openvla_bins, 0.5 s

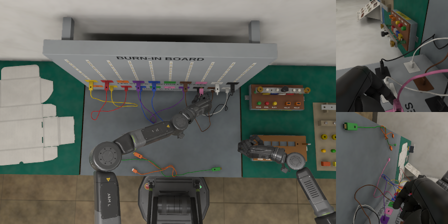R 347 119 1110, -34 -66 68, -91 41 -6, 16, tips 17 25 106, 17 69 108, 7 44 74, -10 40 66, -21 39 60. L 151 -75 1110, 5 -73 68, -100 -5 2, 4, tips 15 -33 124, 16 -59 126, 7 -45 62, -10 -43 55, -22 -42 50. Base. Camera 1275, 1 -13 -99

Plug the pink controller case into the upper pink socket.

128 128 128 128 128 128 44 128 128 128 128 128 128 128 128 128 128 128 128 128 128 128 128 125 129 128 128 128 0 127 136 133 126 120 133 128 128 128 128 128 128 128 128 128 128 128 128
